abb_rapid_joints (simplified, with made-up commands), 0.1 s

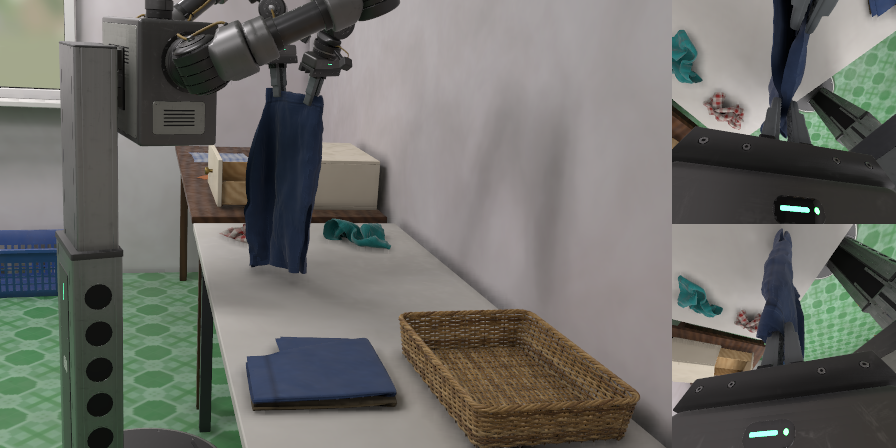R joints 118 24 -93 115 -66 33 77, 420 -66 489, -13 30 -95, -91 -41 -1, 4. L joints 129 12 -93 124 -65 27 -36, 377 26 498, 7 -14 -99, -91 -42 0, 11. Torso joints 853. Base. Camera -469 -1823 666, 47 85 -24, 88 -47 6
T_ROB_R: MoveAbsJ [118.5,24.3,-92.7,115.4,-66.2,32.9,77.2], v10, fine, tool0;
T_ROB_R: g_MoveTo 4.3;
T_ROB_L: MoveAbsJ [129.0,12.2,-93.3,123.8,-64.7,26.7,-35.6], v10, fine, tool0;
T_ROB_L: g_MoveTo 10.6;
Set_torso [852.7];
Set_base [0.0,0.0,0.0];

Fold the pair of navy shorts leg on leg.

T_ROB_R: MoveAbsJ [117.9,25.4,-90.5,119.3,-65.4,30.0,87.1], v200, fine, tool0;
T_ROB_L: MoveAbsJ [129.3,12.7,-93.6,123.5,-65.0,28.3,-43.5], v40, fine, tool0;
T_ROB_L: g_MoveTo 8.0;
